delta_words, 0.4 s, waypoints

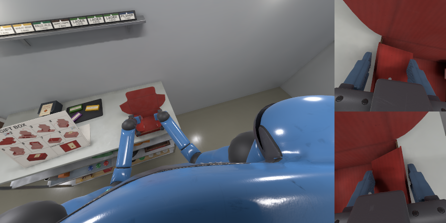R -66 785 466, -20 80 57, 95 2 30, 63. L -248 762 413, -12 77 62, 95 -9 29, 67. Base. Head -17 58. Camera 846, 0 85 53, 100 0 0

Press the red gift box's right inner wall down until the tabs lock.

R right 7 down 8 tipnear 1 tipright 1 close 1 L left 4 down 1 near 2 tipright 5 close 1 B500500500
